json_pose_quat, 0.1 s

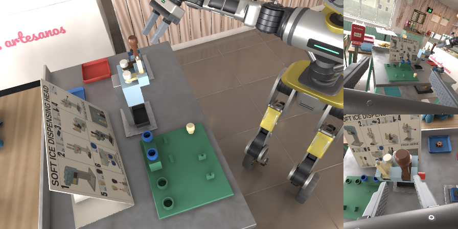R 436 -436 340, 70 -22 -68, -29 -96 0, 46. L 348 338 395, 59 -80 -7, -80 -60 8, 110. Camera 895 131 833, -41 -48 -78, -66 75 -11
{"right": {"position": [0.436, -0.436, 0.340], "rotation": [0.061, 0.907, -0.136, 0.394], "gripper": 0.046}, "left": {"position": [0.348, 0.338, 0.395], "rotation": [0.332, 0.664, -0.303, 0.597], "gripper": 0.110}}

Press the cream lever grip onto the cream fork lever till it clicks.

{"right": {"position": [0.436, -0.412, 0.294], "rotation": [0.030, 0.912, -0.073, 0.403]}, "left": {"rotation": [0.331, 0.665, -0.302, 0.597]}}
